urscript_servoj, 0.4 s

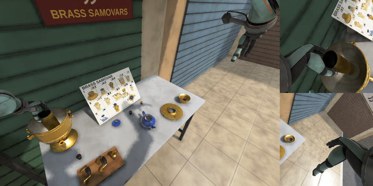R joints 123 84 -97 86 -142 120 -141, 520 -439 535, 1 0 -100, 50 -87 1, 81, tips 13 -10 103, 18 89 104, 3 90 105. L joints 35 71 -22 94 79 -77 54, 546 433 249, -1 0 -100, -99 -14 1, 54, tips 14 -5 105, 21 -74 106, 4 -70 105. Torso joints 274. Base. Camera 131 -8 693, 77 -9 -63, -10 -99 1
servoj([2.1504, 1.4601, -1.6957, 1.4951, -2.4845, 2.0952, -2.4645]) # right
rq_move(0) # right
set_thumb([0.013, -0.010, 0.103]) # right
set_index([0.018, 0.089, 0.104]) # right
set_middle([0.003, 0.090, 0.105]) # right
servoj([0.6076, 1.2414, -0.3901, 1.6347, 1.3772, -1.3487, 0.9393]) # left
rq_move(83) # left
set_thumb([0.014, -0.005, 0.105]) # left
set_index([0.021, -0.074, 0.106]) # left
set_middle([0.004, -0.070, 0.105]) # left
set_torso([0.274])
set_base([0.000, 0.000, 0.0000])

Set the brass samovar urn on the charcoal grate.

servoj([0.6096, 1.2417, -0.3910, 1.6346, 1.3804, -1.3517, 0.9399]) # left
rq_move(25) # left
set_thumb([0.014, 0.005, 0.104]) # left
set_index([0.021, -0.086, 0.105]) # left
set_middle([0.005, -0.082, 0.105]) # left
